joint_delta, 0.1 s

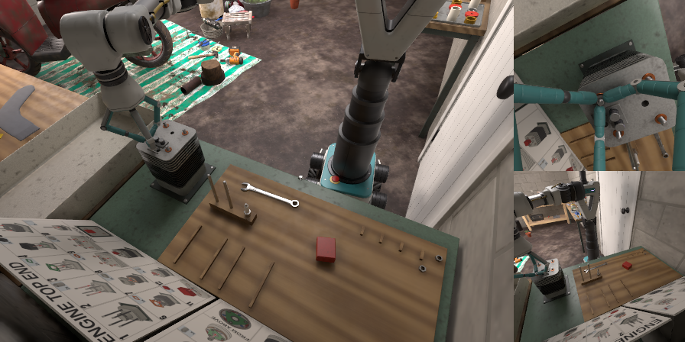R joints 72 76 -61 99 86 -99 -93, 524 -534 148, 0 0 -100, -42 91 0, 10, tips 0 -10 167, 11 6 167, -11 6 167. Torso joints 316. Base. Camera 905 -74 662, -57 -25 -78, -32 94 -7

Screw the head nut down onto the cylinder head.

R516505479501505508829490t500512492i485492491m515491490 B500500500
